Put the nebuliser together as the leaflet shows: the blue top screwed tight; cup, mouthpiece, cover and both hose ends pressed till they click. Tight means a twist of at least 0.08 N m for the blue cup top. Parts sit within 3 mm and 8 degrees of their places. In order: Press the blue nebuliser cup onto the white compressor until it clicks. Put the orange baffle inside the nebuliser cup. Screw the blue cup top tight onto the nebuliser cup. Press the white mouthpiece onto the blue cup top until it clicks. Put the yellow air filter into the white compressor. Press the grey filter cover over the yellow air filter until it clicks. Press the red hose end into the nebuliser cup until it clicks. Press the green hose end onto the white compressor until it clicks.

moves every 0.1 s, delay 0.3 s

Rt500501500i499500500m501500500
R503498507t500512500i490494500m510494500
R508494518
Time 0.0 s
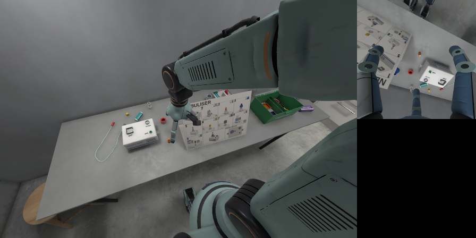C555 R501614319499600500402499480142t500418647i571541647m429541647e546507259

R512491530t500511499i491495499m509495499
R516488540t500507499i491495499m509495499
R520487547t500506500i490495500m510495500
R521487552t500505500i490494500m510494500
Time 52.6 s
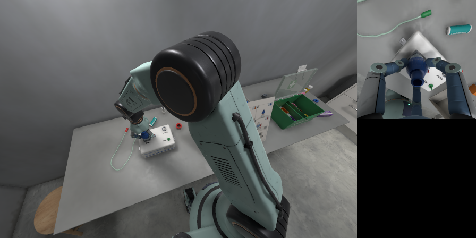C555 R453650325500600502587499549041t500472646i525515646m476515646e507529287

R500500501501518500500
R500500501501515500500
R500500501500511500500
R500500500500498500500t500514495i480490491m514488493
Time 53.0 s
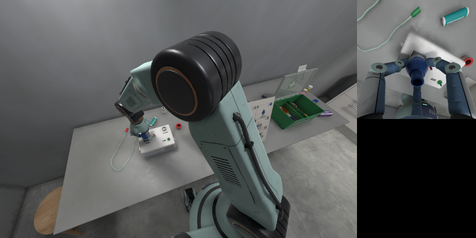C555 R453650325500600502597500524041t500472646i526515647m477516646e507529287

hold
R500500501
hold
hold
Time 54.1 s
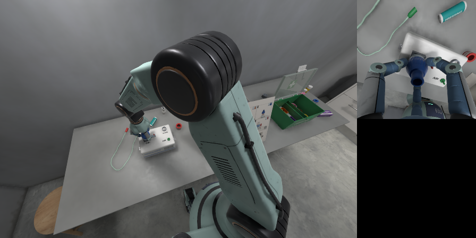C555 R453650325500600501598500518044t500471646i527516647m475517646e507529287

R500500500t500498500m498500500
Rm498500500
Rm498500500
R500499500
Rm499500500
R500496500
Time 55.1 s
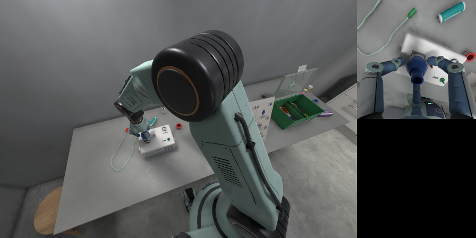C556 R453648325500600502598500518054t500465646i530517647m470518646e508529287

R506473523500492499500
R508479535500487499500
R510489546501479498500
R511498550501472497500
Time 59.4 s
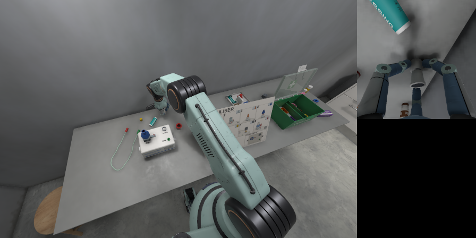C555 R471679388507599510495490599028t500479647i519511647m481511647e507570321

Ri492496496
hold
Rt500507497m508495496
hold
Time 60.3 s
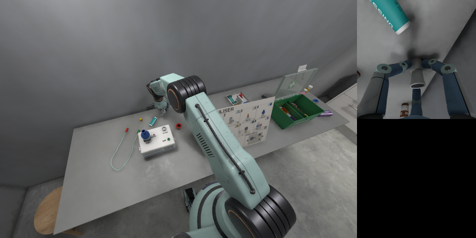C556 R471678388507599510495490599025t500480646i518510646m482511646e507570321

R494455477499488500500m509494495
R492457468499482500500
R490460462499476500500
R489464458499470499500t500508497i490495496m510493495
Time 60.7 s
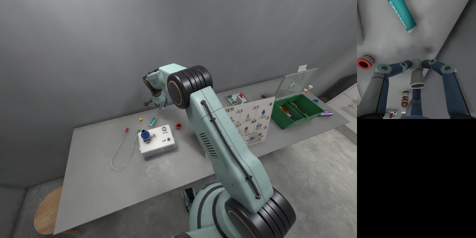C556 R470662384507599510488491599025t500480646i518510646m482511646e508559316

R488471457499468499500t500510496i489494495m511492494
R487474456499466499500m512492494
R487477454500467499500
R487479451500469499500i489493495
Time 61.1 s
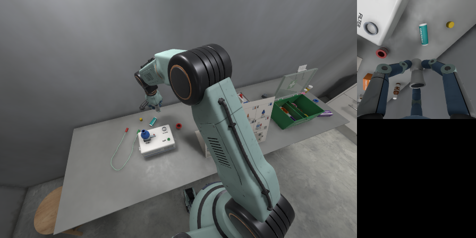C555 R465645367503599512451491586024t500480646i518510646m482510646e511540304

R486481449500474500500
R485484450500480500500
R487488456500487499500
R489493464499493499500
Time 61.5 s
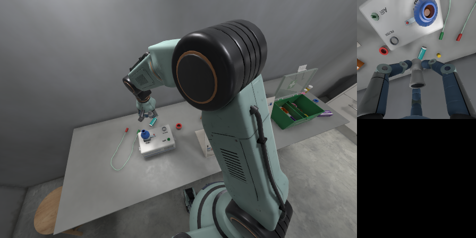C555 R460635346498599513416491554024t500480646i517510646m482510646e515527290

R492499473499497500500t500508496i491495496m510494495
R495503483499498500500t500507497i492496497m509495496
R497503492i493496497m508495496
hold
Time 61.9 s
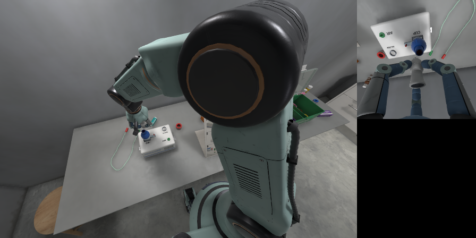C555 R455630328496599513408491538024t500480646i517510646m482510646e517520279

hold
hold
R500500500
hold
hold
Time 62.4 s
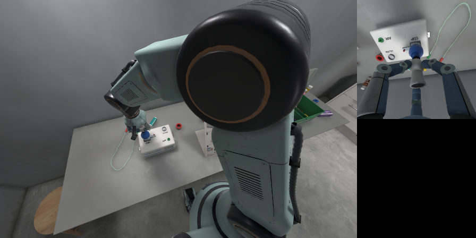C555 R454631325496599513407492537025t500480646i518510646m482510646e516520278

R500504500499499502500
R501508500498499503500
R501508501498499502500
R500506500
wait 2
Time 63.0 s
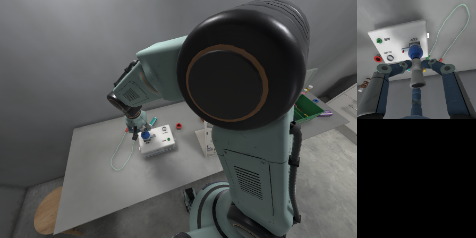C555 R454633325494599511407490536025t500480646i518510646m482510646e517520279

R500500500
hold
hold
R500501500
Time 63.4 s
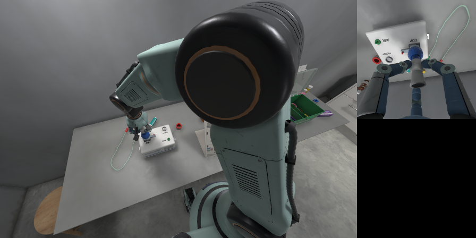C555 R454635325493599510407490536025t500480646i518510646m482510646e516520279

R500504500
R500506500
R500505500
R500505500
R500505500
R500506500i491496496m508494496
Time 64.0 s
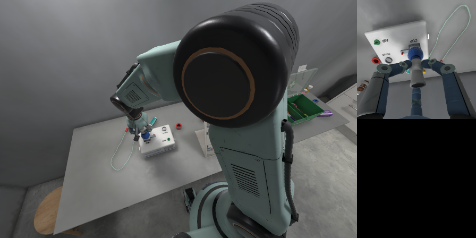C555 R454636325493599510407490536025t500480646i518510646m482510646e516521280

R500500500t500509496i489494495m510493495
Ri490494495
Rm511493495
hold
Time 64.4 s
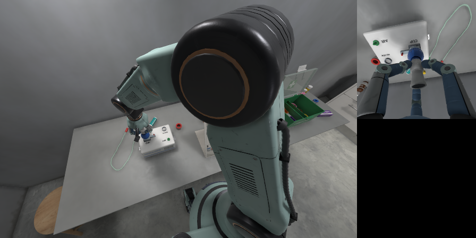C555 R453637325493599510407490536024t500481646i517510646m482510645e515521280

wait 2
Rt500515493i482489490m519488490
R499503500t500526485i469482477m532481477
R499506500t500533478i462478467m538478467
R500507500m538478467
R500508500
R499510500t500531480
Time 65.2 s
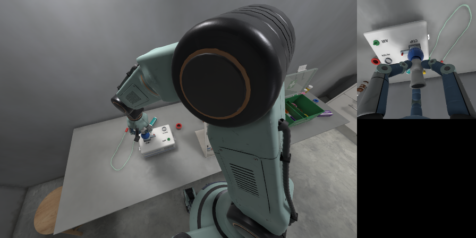C555 R454637325493599510407490536023t500481646i517510645m483510645e515521280

R499510500
R500509500
R499511500
R499512500
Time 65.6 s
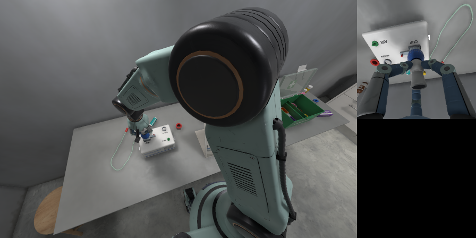C555 R454639325493599510407490536022t500482645i516510645m482509645e514522281

R499514501
R499515501
R499516501
R499501501
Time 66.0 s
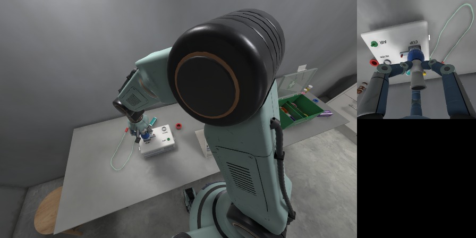C555 R453640325493599511407489536022t500483644i515510644m482509645e513522281

hold
hold
hold
hold
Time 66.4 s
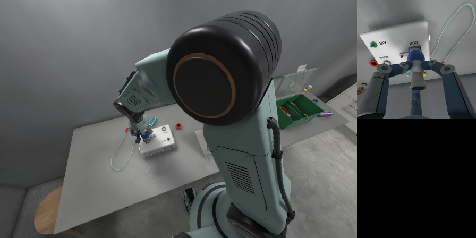C555 R453641325493599510407490536022t500483644i515511644m482509645e513523282

hold
R499500500
hold
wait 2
R500500500
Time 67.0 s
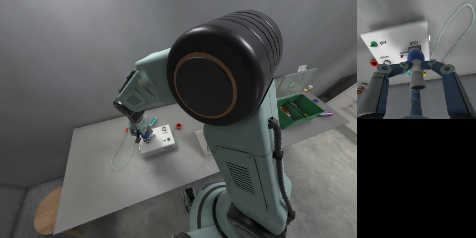C555 R454641325493599510407490536022t500482645i515510644m482509645e514523281

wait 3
Rt500529482i467480473m537481472
R499501500t500514493i483490490m519490490
Rt500499500i500500501m500500501
R499502500t500497500i502501500m498501500
Rt500497500i502501500m498501500
hold
Ri501501500
hold
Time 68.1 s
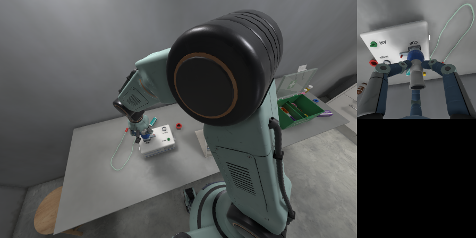C555 R453641325493599510407490536027t500479645i517511645m479510646e514523281

hold
R500499500
R500498500
R500492500
R500485500
R500481500
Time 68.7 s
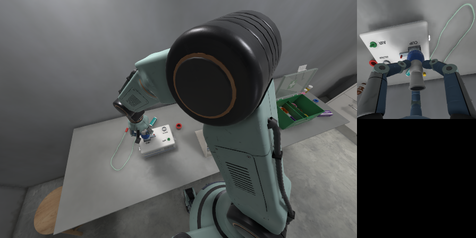C555 R453641324493599510407490536029t500478645i518512645m479510646e514523281

R501480500
R500479500t500498501i502500501m499502500
R500478500t500497501i504501501
R499481504t500497501m499503500
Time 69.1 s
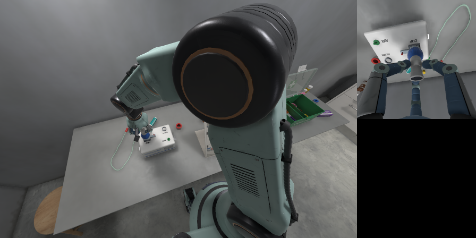C555 R453635325493599510407490536029t500478645i518512645m479510646e516521279

R498487511499501500500t500497501i503501501m499502501
R495494522499502500500
R493501532499503500500
R489509542498506499500
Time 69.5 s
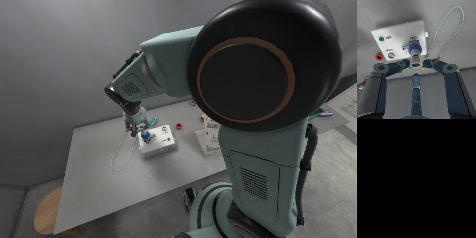C555 R453626325493599510407490536033t500475646i521513646m478512646e519518277

R485517548498509499500
R480527546497513499500
R477536541497517499500
R476544535497519499500
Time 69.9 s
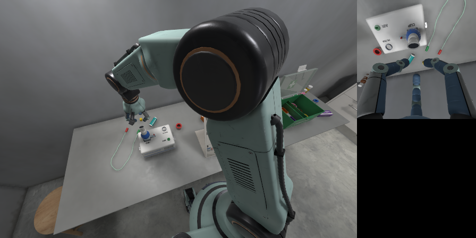C555 R450626339494600508409491541037t500474647i522513646m477513647e514524285

R477548529497518499500
R479550526498515499500
R482550525499511499500
R486547523499507500500
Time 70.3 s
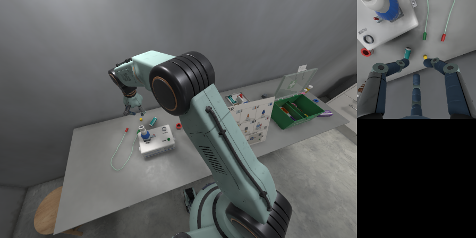C556 R441641357498600503421496562037t500474647i522513646m477513647e501544300

R489540520500504500500
R493531515
R496523509
R498512504
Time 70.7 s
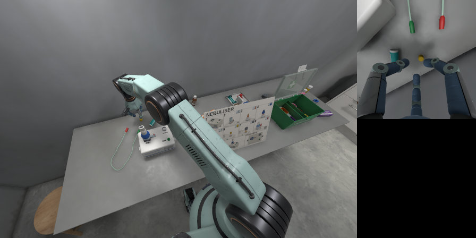C556 R433662367500600499433501574037t500474647i522513646m477513647e492571310

R499505502
hold
hold
hold
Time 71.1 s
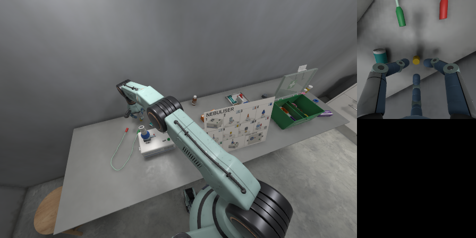C556 R431672372500600500434500575037t500474647i522513646m477513647e489585312

R500508498t500501500i499499500m502499500
R500516497t500505499i495497498m506496498
R500517498t500502499i498499499m503498499
R500512499t500500501i500500501m499500500
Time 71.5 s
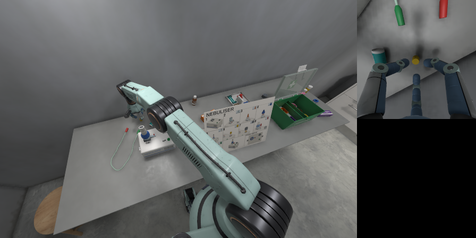C555 R431673372500600500434500575037t500474647i522513646m477513647e489586313

R500506500t500498501i502501501
R500502500
hold
hold
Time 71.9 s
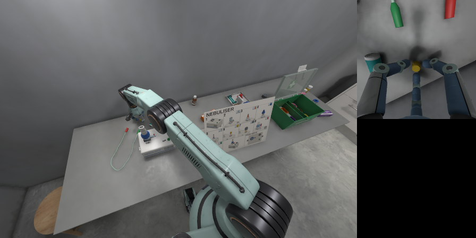C555 R431679371500600500434500575032t500476647i521512646m480511646e489588313

Rt500506499i495497500m505498500
Ri491495500m509495500
Rt500506500
Rt500504500i496497500m504498500
Rt500504500i498498500m503498500
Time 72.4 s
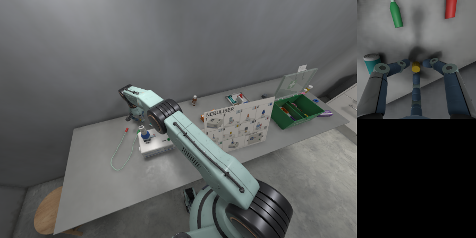C555 R431679371500600500434500575030t500478647i520511646m480511647e489589313

Rt500501499i498499499m502499499
Rt500503498i494496497m506496497
Rt500505497i491495495m508495495
Ri492496496m507496496
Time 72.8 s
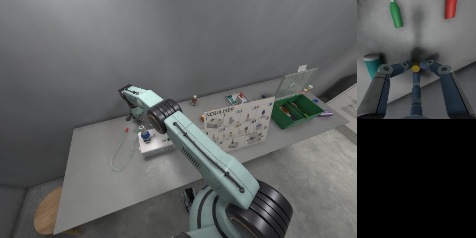C555 R431679371500600500434500575017t500483647i514508647m486508647e489589313

hold
hold
R500489500t500505498
R501477499i493496497
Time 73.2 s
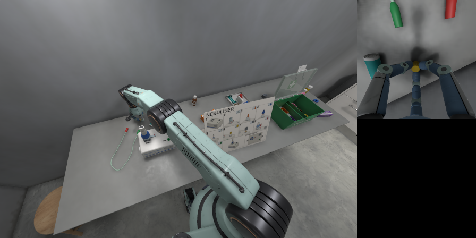C555 R431679371500600500434500575015t500483646i512507646m487507646e489589313

R507467496
R513462492499500500500
R521457488
R528458485499500500500
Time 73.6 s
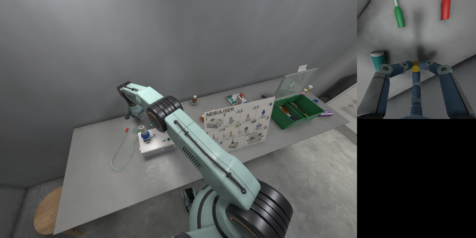C556 R431673371500600500434500575015t500483646i512507646m487507646e489585312

R536462482
R542470478499500500500
R545480473
R545489470498500500500
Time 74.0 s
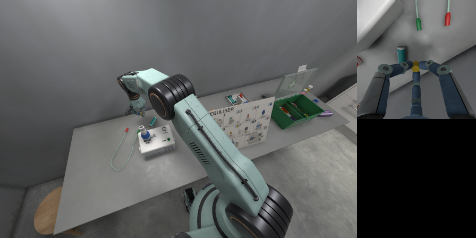C555 R441655365499600500434500575015t500483646i512507646m487507646e496561309

R544496469
R541502469
R536505472
R528507477
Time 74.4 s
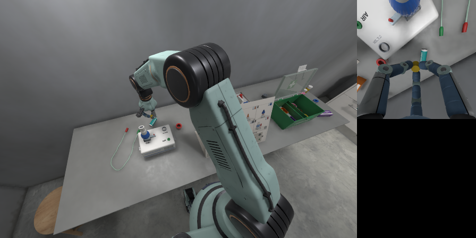C555 R461647354498600499434500575015t500483646i512507646m487507646e509538301

R519508485
R512508491
R505506495
Ri493495496
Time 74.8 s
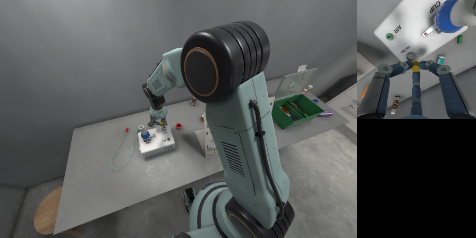C555 R475649342499600499434500575015t500483646i512507646m487507646e518528295

R500500500
hold
hold
hold
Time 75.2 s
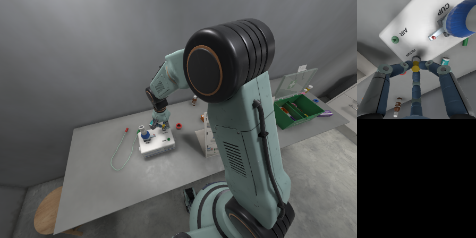C555 R478651340499600498434501575015t500483646i512507646m487507646e519528294

R499505501500500501500
R499510501
R500510501501500501500
R500507501
hold
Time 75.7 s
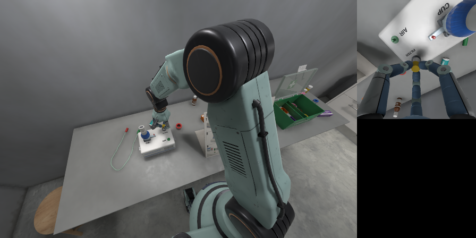C555 R477652341498600498434500575015t500483646i512507646m487507646e519528295

hold
hold
R500501500
R500504500
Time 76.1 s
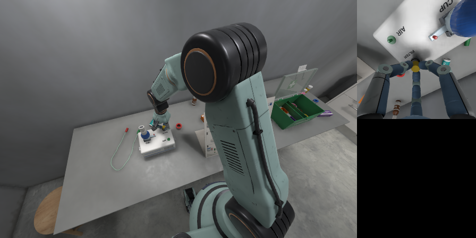C555 R477655341498600499434499575015t500483646i512507646m487507646e518529296

R500505500
R500505500
R500505500
R500504500
R500504500
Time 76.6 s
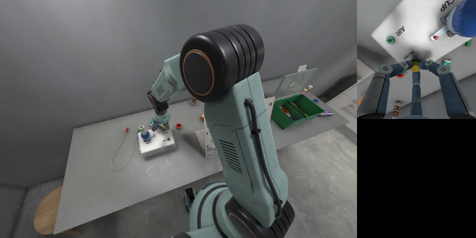C555 R477656341498600499434499575015t500483646i512507646m487507646e518530296

R500504500
R500504500m505496498
R500500500
hold
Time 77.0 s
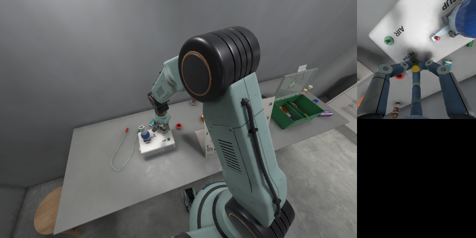C555 R477658341498600499434499575014t500483646i512506646m488507645e517531297

hold
hold
hold
hold
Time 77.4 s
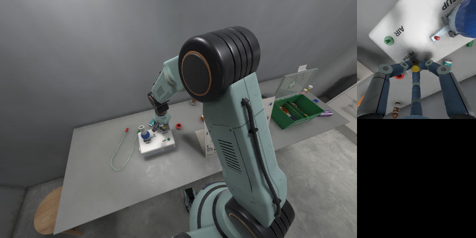C555 R477658341498600499434499575015t500483646i512507646m487507646e517531297

Ri494495496
Rt500502499i497498498m503498499
Rt500499500i501500500m499500500
R500500500t500498500i502501500m498501500
Rt500496500i504502500m496502500
Rt500488500i512507500m488507500
Rt500486500i515509500m486509500
Rt500490501i512507501
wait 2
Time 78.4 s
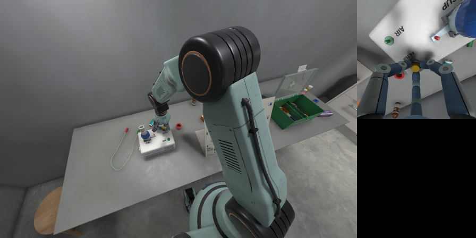C555 R477658341498600499434499575025t500477646i517509646m483509646e517531297

Ri501501500m499501501
hold
hold
R500499500
